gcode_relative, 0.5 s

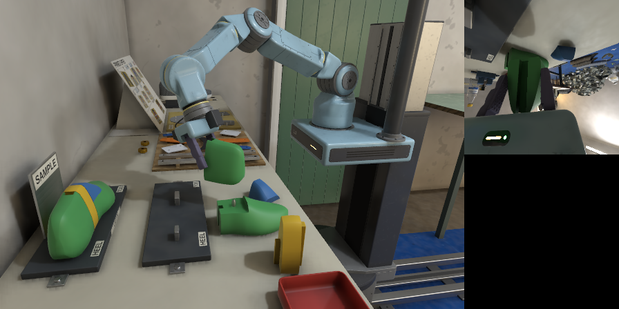R 553 432 918, -34 37 -86, -60 -79 -10, 55. Camera 622 1050 1162, -15 -92 -36, -99 16 1

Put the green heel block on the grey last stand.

G91 G1 X22.7 Y49.7 Z4.7 A0.1 B0.0 C-19.9 S45.5
